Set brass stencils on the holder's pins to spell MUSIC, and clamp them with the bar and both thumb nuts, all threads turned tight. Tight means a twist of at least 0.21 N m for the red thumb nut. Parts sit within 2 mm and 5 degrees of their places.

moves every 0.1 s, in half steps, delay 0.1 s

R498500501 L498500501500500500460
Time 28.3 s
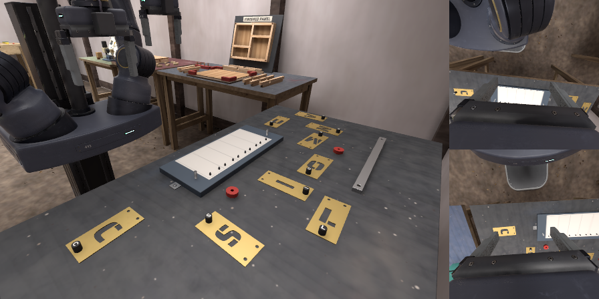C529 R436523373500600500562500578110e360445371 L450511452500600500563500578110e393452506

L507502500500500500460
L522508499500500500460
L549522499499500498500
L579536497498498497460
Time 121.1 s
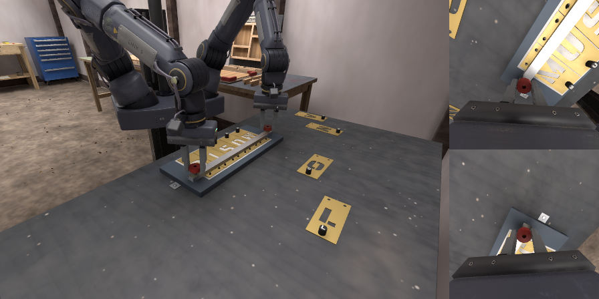C529 R480579369500600500401500513030e419483401 L538579435500600500402500521028e528461486

hold
R500500500499516498504 L500502503500514500505
R500500500499534498500 L500502503500536500500
R500500500500562500500 L500502503500570500500
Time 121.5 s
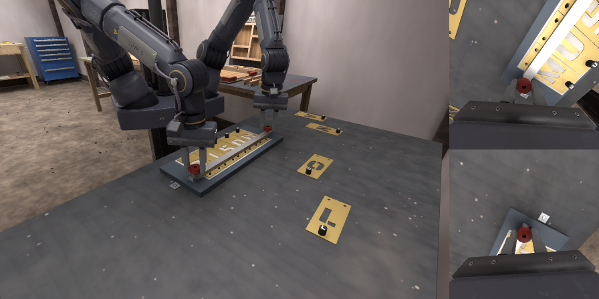C529 R480579369500600500401500517030e419483401 L538579435500600500403500524028e528461486

R500500500500586500500 L500502503500600500500
R500500500500598500500 L500502503500614500500e532516516
R500500500500600500500 L501502502500618500500
R500500500500600500500 L501502502500620500500
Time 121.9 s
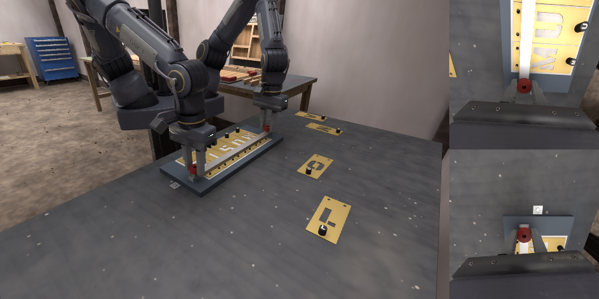C529 R480579369500600500424500565030e422480404 L538579436501600500434500575029e532463488

R500500500500600500500 L501502502500618500500
R502500499500600500500 L501502502500618500500e531520515
R502500499500598500500 L500502500501618502500
R502500499500600500500 L500502500501620502500
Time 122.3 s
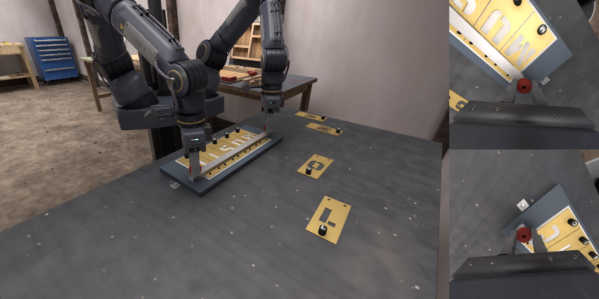C529 R480579369500600500483500599030e426478407 L538579436501600500511500599029e537466492

R502500499500600500500 L500502500500618500500
R500500497500598500500 L500502500500616500500e527524513
R500500497500600500500 L500502500500618500500
R500500497499600498500 L500502500500620500500
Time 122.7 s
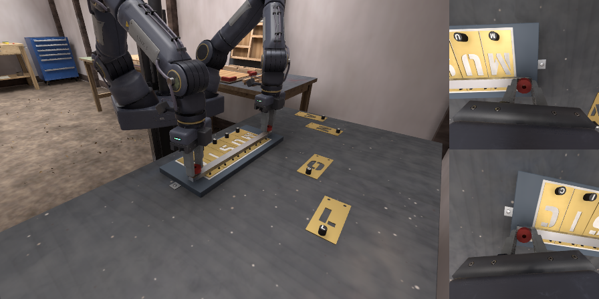C529 R480579369500600501551499586030e431476411 L538579436500600500581500559029e542469495

R500500497497600500500 L499502498500620500500
R500500497498600501500 L499502498500618500500e527526510
R500500497499600498500 L499502498500616500500
R499498496499598498500 L499502498500616500500
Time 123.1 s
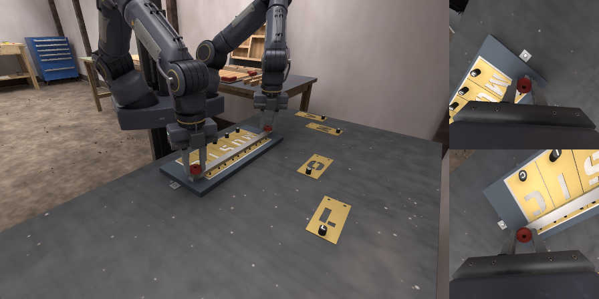C529 R480579369500600501595500533030e436475415 L538579436501600500598499479029e547473498

R499498496498600501500 L499500498500618500500
R499498496498600501500 L497500500500620500500e524532510
R499498496498600501500 L497500500502618499500
R499498496498600501500 L497500500500620500500
